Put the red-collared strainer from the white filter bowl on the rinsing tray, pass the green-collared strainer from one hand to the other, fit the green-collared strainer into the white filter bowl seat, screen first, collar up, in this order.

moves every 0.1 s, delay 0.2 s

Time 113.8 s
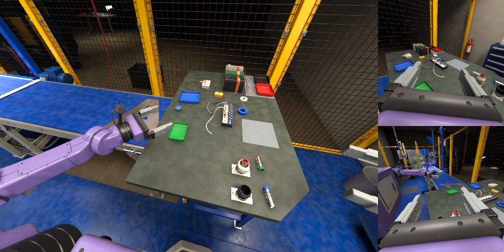C544 R578564284416507554552486584094e616595179 L474585350580507560559514420094e368582261

hold
R503502505501502502500 L505502502499500501500
R508505512503504504500 L514505505497500503500
R512508520505507508500 L524508509495500505500
R514512524506509510500 L531509511494499506500
R515514527506512512500 L537510511493499507500
R518516529505515512500 L544510509492499508500
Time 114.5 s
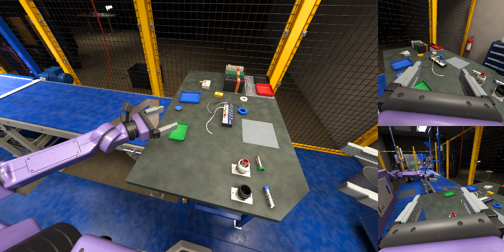C544 R581566290420497560559486579094e616597179 L481587353579514559558513420094e370576270

R520517531504518512500 L550510502492500509500
R522520533503520511500 L553510494491500509500
R522522535500521510500e496514504 L552511484491500509500
R522523535497522508500 L550511477491499509500
R522523535494522507500 L547511471491500509460
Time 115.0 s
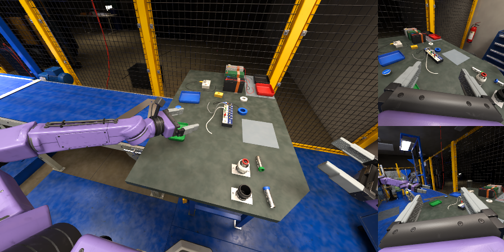C544 R590574304440481578580494560094e614602180 L503592353576532557557510418094e384556292

R521524535492521505500 L543512467491500510500
R520524535490520504460 L540513464490500510500
R518523534488520503460 L539514463490500511500
R516522532486519502460 L541515467490500511500
R513520529484518500488 L545515474490500510500
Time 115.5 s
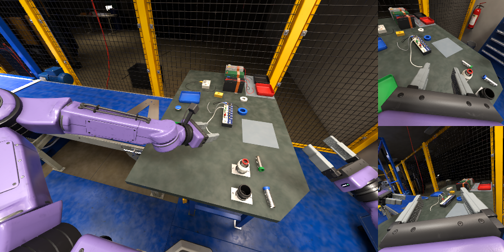C544 R599585321469488594595507532062e618599185 L523598338569551551556506418054e406541303

R510518527483516500500 L547515481490500510500
R505517525482514499500 L547516484490500510500
R501517521480513499500 L543516486491500509500
R497517516479511499500 L536515488492500508500
R494516509478509499500 L528513490493500506500e537501500
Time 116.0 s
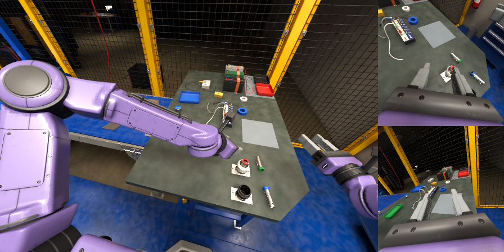C544 R604593333493513599599511505050e628578197 L543605329559569542556503417054e434532306

R492515503477507498500 L521511492495500505500
R491515497477506497500 L516509493496500504500
R490515493477505497500 L512507495497500503500
R492516493477503498500 L508505497498501502500
R495517496477501499500 L504503499
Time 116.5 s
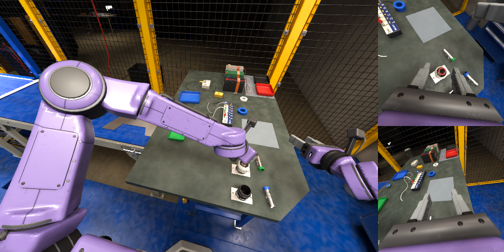C544 R601600334505546589599507490050e630575208 L554610325553577536556500417054e448533307

R499517502478500499500
R501515507480499499500
R502513509483499499500
R503510508486499499500
R503508506490500499500
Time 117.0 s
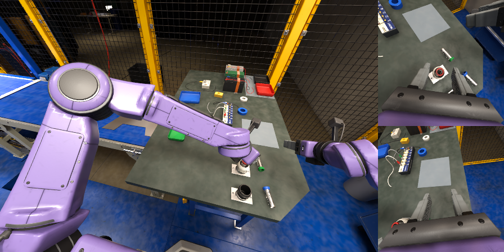C544 R600608335506572569599502489050e631573220 L555611325552578535555500417054e449534307

R502506504492500500500
R501503502495500500500
R500501501
hold
hold
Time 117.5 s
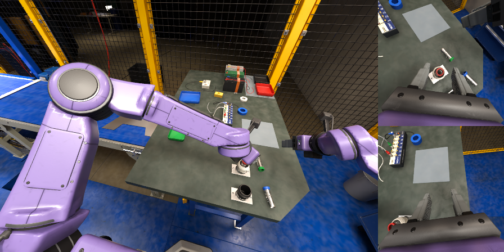C544 R601610337506580560599500489050e631571227 L555611325552578535555500417054e449534307

L502508501
L504516502
L506523502499500500500
L506524502
L504522501
L502519501
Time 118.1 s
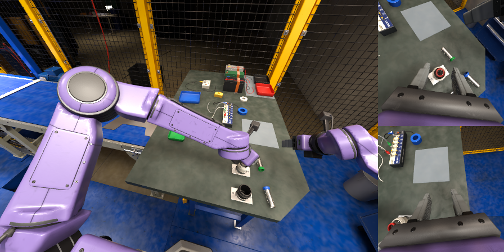C544 R601610337507580560599500489050e631571227 L556617326552578535555500417054e452538308

L501515500
L501512500
hold
hold
hold
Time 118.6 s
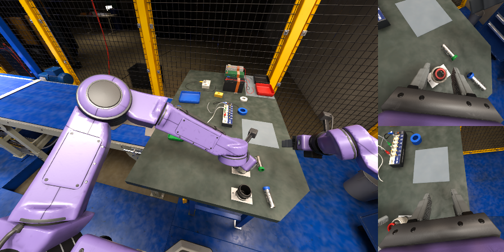C544 R601610337507580560599500489050e631571227 L557624326552578534555500417054e455541310

L500500500500500500460
L500500500500500500460
L500500500500500500466
hold
hold
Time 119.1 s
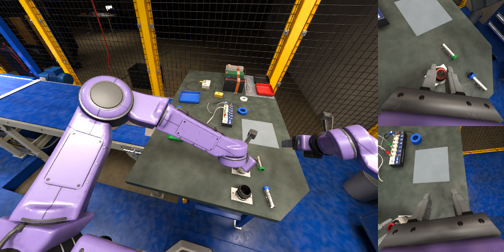C544 R601610337507580560599500489050e631571227 L557625326552578534555500417025e455541310

hold
L499492501
L499482501
L499470501
R499500500 L498462501
R495501499 L493454505500499500500
R489503499499500500500 L486452511500497500500e477479490
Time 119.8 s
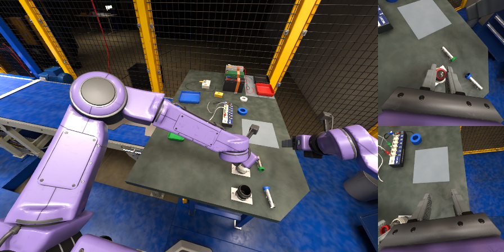C544 R601610337507580560599500489050e631571227 L557616326552578535555500417025e452537308

R483505498 L472464522500492500500
R480506498498500500500 L460480532500488500500
R477508498 L451494539500486500500
R475510498498500500500 L449498541500486500500
R474512498498500500500 L448500541500485500500
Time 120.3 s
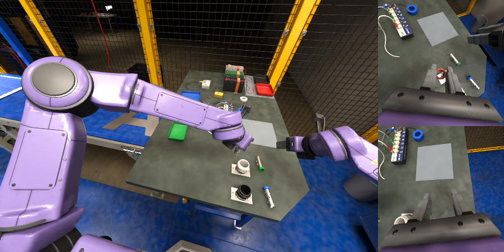C544 R594613336507581559599500489050e630571230 L544602337548578541566499425025e439531306

R476513497498500500500 L448500541500485501500
R479513498498500500500 L448501541500485501500
R482512498498500501500 L449500541500486501500
R486511499 L449500540500486500500e475501494
R488510498498500500500 L449500540500485500500e477502494
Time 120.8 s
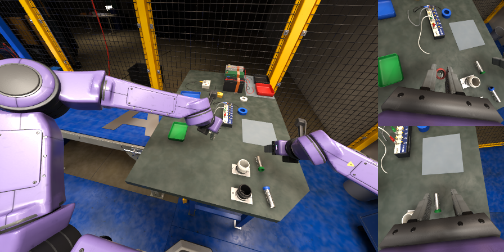C544 R584618335506583556599500489050e629571236 L520602356537578550581499441025e424532304

R491509498 L448500540500485500500e479503495
R492508499499500500500 L448501540500485501500
R494507500 L449507539500485501500
R495506500 L453515537500486501500
L462525529500490500500
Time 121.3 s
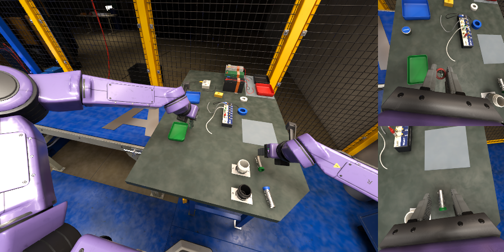C544 R579623334506584555599500489050e628572239 L497602374525578557592499461025e414534302

L472531522
L483531513
R500500499 L489527508
L494521504
L496516502
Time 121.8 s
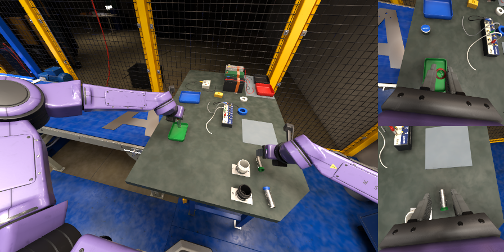C544 R579623334506584554599500489050e628572239 L484615383520578559595499469025e411540305

R500500500 L498509501
hold
hold
hold
R500508504499500500496 L501505499
